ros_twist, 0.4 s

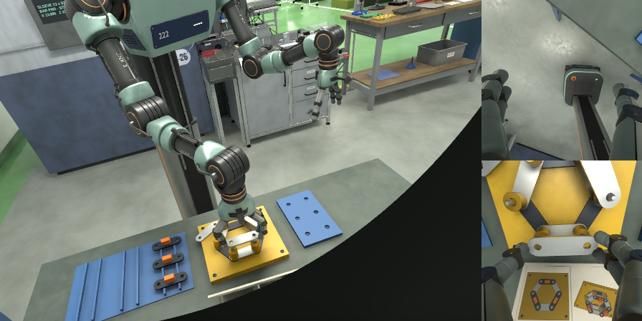R 554 -272 89, 0 -1 -100, 51 86 -1, 81, tips 0 -50 146, 12 48 147, -12 47 147. L 497 261 210, 0 0 -100, 0 -100 0, 126, tips 0 75 145, 12 -74 147, -12 -74 147. Base. Camera 937 -578 680, -61 55 -58, 73 67 -14

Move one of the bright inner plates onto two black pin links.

right_twist: {linear: {x: 0.000, y: 0.000, z: -0.009}, angular: {x: 0.00, y: 0.00, z: 0.00}}
right_gripper: {position: 0.066}
right_thumb: {thumb_x: 0.000, thumb_y: 0.000, thumb_z: 0.000}
right_index: {index_x: 0.000, index_y: 0.000, index_z: 0.000}
right_middle: {middle_x: 0.000, middle_y: 0.000, middle_z: 0.000}
left_twist: {linear: {x: 0.000, y: 0.000, z: 0.000}, angular: {x: 0.00, y: 0.00, z: 0.00}}
left_gripper: {position: 0.126}
left_thumb: {thumb_x: 0.000, thumb_y: 0.000, thumb_z: 0.000}
left_index: {index_x: 0.000, index_y: 0.000, index_z: 0.000}
left_middle: {middle_x: 0.000, middle_y: 0.000, middle_z: 0.000}
cmd_vel: {linear: {x: 0.000, y: 0.000}, angular: {z: 0.000}}
